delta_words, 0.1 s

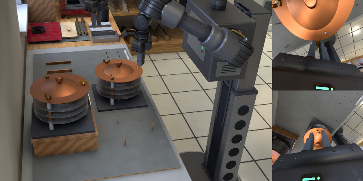R -166 677 1679, 0 100 0, 56 0 83, 24. L 50 810 1548, 1 100 -1, 48 0 88, 13. Base. Camera 1019, 2 53 85, 100 -3 0

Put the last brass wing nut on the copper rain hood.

R right 0 L left 3 down 11 away 32 cw 3 tipleft 1 close 12 B500500500
